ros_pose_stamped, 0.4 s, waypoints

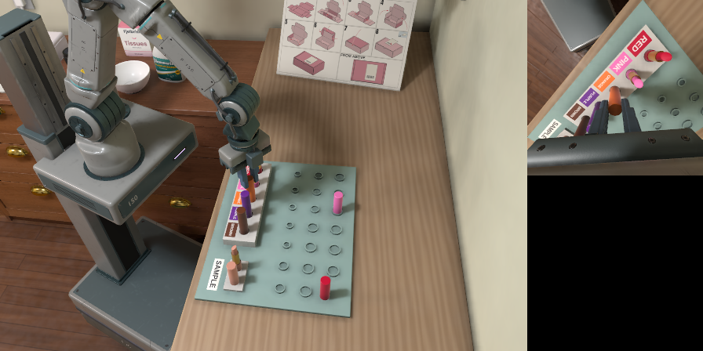R 461 61 101, 1 1 -100, 34 94 1, 19. Camera 927 -548 912, -39 57 -72, 86 51 -6
pose: {position: {x: 0.4614, y: 0.0613, z: 0.1010}, orientation: {x: 0.175, y: 0.985, z: 0.004, w: 0.002}}
gripper: {position: 0.0193}

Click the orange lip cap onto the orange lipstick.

pose: {position: {x: 0.4614, y: 0.0614, z: 0.1006}, orientation: {x: 0.175, y: 0.985, z: 0.004, w: 0.002}}
gripper: {position: 0.0419}
